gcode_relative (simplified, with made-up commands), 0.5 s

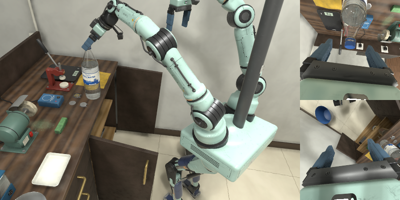R 296 31 1219, 0 0 -100, 0 100 0, 94. L 553 351 1108, 48 40 -78, -64 77 1, 94. Camera -327 770 1548, 55 -54 -63, -65 -76 8

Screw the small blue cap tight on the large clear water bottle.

T2 G91 G1 X-23.7 Y-36.7 Z-59.9 A13.2 B-15.0 C0.3 S94.0
